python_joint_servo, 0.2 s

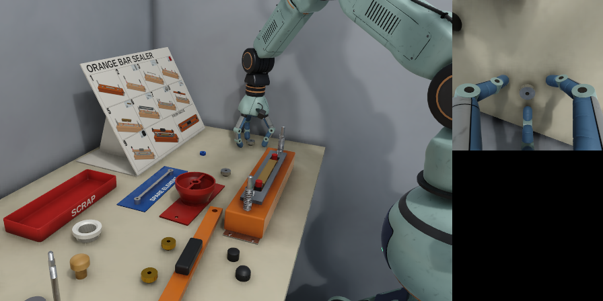R joints 28 47 81 7 43 -41, 486 -277 16, -1 0 -100, 99 16 -1, 71, tips 0 -44 146, 38 22 147, -38 22 146. Torso joints 212. Base. Camera 51 748 437, 42 -82 -38, -88 -48 7
arm.servo_j([0.486, 0.816, 1.421, 0.116, 0.758, -0.724])
arm.gripper.move(0.071)
arm.move_thumb(0.000, -0.044, 0.146)
arm.move_index(0.038, 0.022, 0.147)
arm.move_middle(-0.038, 0.022, 0.146)
torso.move(0.212)
base.move(0.000, 0.000, 0.000)

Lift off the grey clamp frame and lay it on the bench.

arm.servo_j([0.489, 0.773, 1.430, 0.113, 0.792, -0.722])
arm.gripper.move(0.072)
arm.move_index(0.038, 0.023, 0.147)
